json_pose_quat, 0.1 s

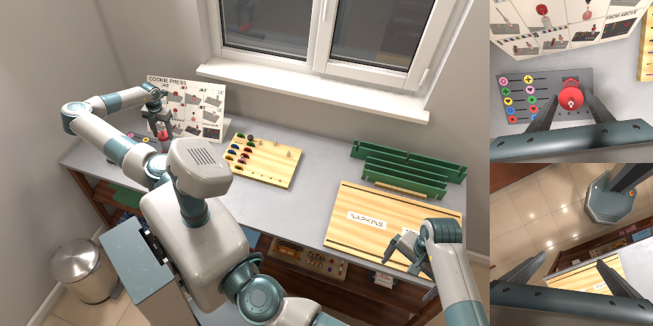R 470 -393 333, 0 0 -100, 0 100 0, 128. L 261 751 145, 0 -1 -100, 58 -81 0, 68. Base. Camera -101 -451 1330, 36 53 -77, 80 -60 -4
{"right": {"position": [0.470, -0.393, 0.333], "rotation": [0.001, 0.000, -1.000, 0.000], "gripper": 0.128}, "left": {"position": [0.261, 0.751, 0.145], "rotation": [0.003, 0.952, 0.305, -0.002], "gripper": 0.068}, "base": [0.000, 0.000, 0.000]}

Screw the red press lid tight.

{"right": {"position": [0.469, -0.393, 0.333]}, "left": {"position": [0.261, 0.751, 0.146], "rotation": [0.003, 0.834, 0.552, -0.001]}}
